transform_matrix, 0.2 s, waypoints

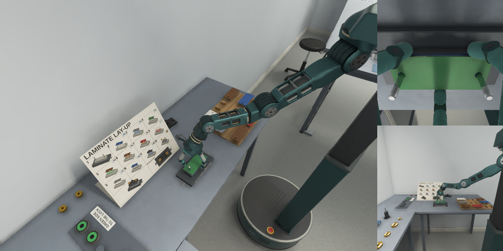R 363 531 44, -2 0 -100, -32 -95 1, 79, tips 0 -47 152, 40 23 153, -43 25 153. Base. Camera -84 947 934, 52 -46 -72, -66 -75 -1
matrix: 0.947 -0.319 -0.025 0.363 -0.319 -0.948 -0.004 0.531 -0.022 0.012 -1.000 0.044; gripper: 0.079; thumb: 0.000 -0.047 0.152; index: 0.040 0.023 0.153; middle: -0.043 0.025 0.153
base: 0.000 0.000 0.000

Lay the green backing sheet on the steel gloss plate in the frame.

matrix: 0.947 -0.319 -0.025 0.367 -0.319 -0.948 -0.004 0.527 -0.022 0.011 -1.000 0.054; gripper: 0.082; thumb: 0.000 -0.048 0.152; index: 0.042 0.024 0.153; middle: -0.045 0.026 0.153
